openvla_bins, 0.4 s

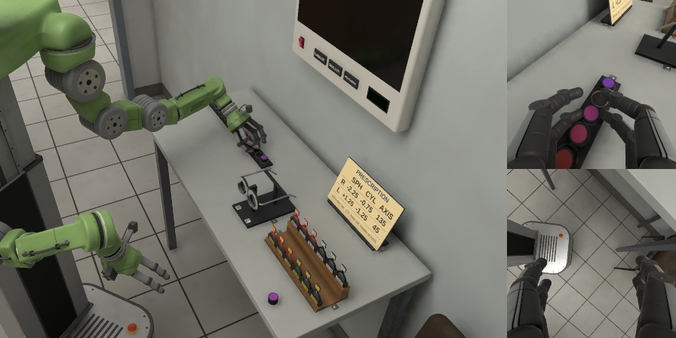R -295 271 1213, 14 56 81, 95 15 -27, 126, tips 18 -74 147, 18 74 147, -18 74 147, -18 -74 147. L 14 -88 1753, 62 78 12, -54 53 -66, 24, tips 18 20 146, 18 -20 146, -18 -20 146, -18 19 146. Base. Camera 1100, 3 -77 -64

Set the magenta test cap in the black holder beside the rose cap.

128 128 128 128 128 128 255 128 128 128 128 128 128 128 128 128 128 128 128 128 129 129 128 128 128 72 128 130 128 128 126 128 128 121 129 128 134 130 128 128 128
